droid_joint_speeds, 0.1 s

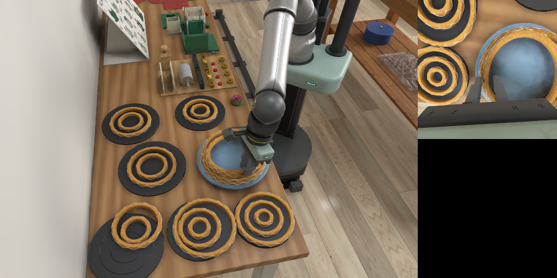R joints 1 50 19 68 -25 59 -118, 709 82 886, 14 -10 -99, -63 -77 -1, 23. Torso joints 460. Camera 1236 255 1621, -58 -33 -75, -49 87 0

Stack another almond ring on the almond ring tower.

[0.00, 0.00, 0.00, 0.00, 0.00, 0.00, 0.00, 0.79, 0.000]
